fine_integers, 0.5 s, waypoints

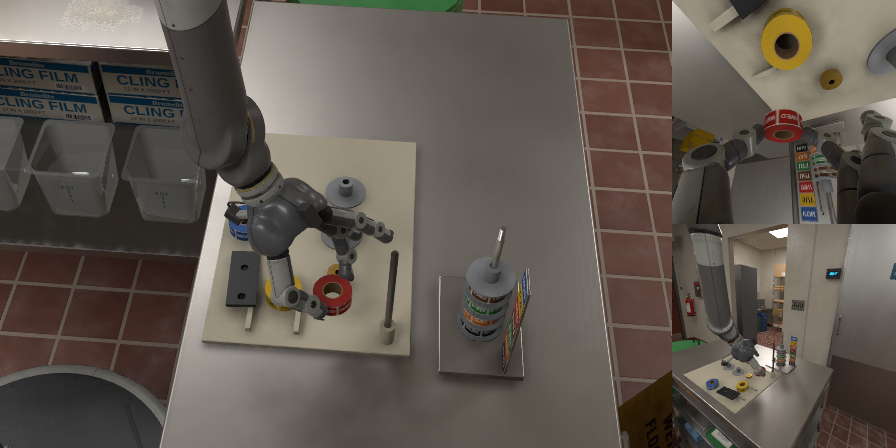R 527 -228 99, 34 -43 -84, 83 56 5, 47, tips 0 -37 176, 30 106 171, 0 33 178, -30 105 171. Base. Camera 233 -884 1137, 26 57 -78, 91 -41 1
52713,-22768,9857,12372,22844,-3027,4707,0,-3701,17588,3034,10593,17123,0,3335,17815,-3034,10522,17111,0,0,0

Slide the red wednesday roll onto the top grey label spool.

56057,-21352,13751,12382,22762,-2989,3224,0,-2727,17387,3034,9976,17397,0,1941,17466,-3034,9475,17606,3,0,-3
